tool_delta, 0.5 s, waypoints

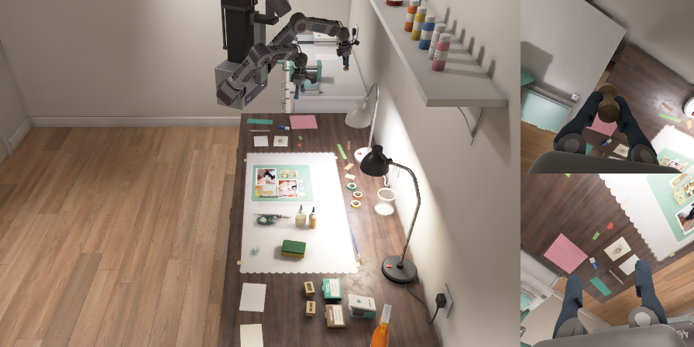R 187 1130 2160, 0 100 0, -45 0 -90, 72. L 475 1128 2513, 17 98 4, 24 0 -97, 13. Base. Camera 2180, -1 61 80, 100 1 0

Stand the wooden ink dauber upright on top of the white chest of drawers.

R500501500 L499501500500500500488 B498573549
